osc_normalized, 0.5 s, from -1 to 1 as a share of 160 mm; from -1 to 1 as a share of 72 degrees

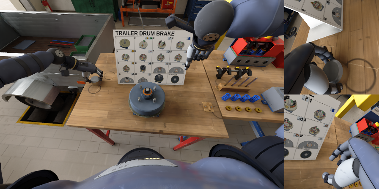R 451 -251 1093, 0 0 -100, 77 -64 0, 19, tips 15 24 124, 15 71 126, 6 44 74, -10 40 66, -21 39 60. L 604 228 890, 0 0 -100, -31 95 0, 50, tips 15 -13 124, 24 -78 125, 6 -78 125, -10 -40 64, -21 -40 58. Base. Head -7 56. Camera 121 -9 1391, 55 -7 -83, -13 -99 0

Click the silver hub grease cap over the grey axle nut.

[0.000, 0.000, 0.000, 0.000, 0.000, 0.000, 0.63, 0.000, 0.000, 0.000, 0.000, 0.000, 0.000, 0.000, 0.000, 0.000, 0.000, 0.000, 0.000, 0.000, 0.000, 0.000, -0.147, -0.201, 0.274, 0.007, 0.003, 0.100, 0.30, 0.003, -0.024, -0.017, 0.000, 0.029, -0.008, -0.001, 0.028, -0.008, 0.001, 0.002, -0.026, 0.000, -0.001, -0.022, 0.000, 0.000, 0.000, 0.000, 0.000]
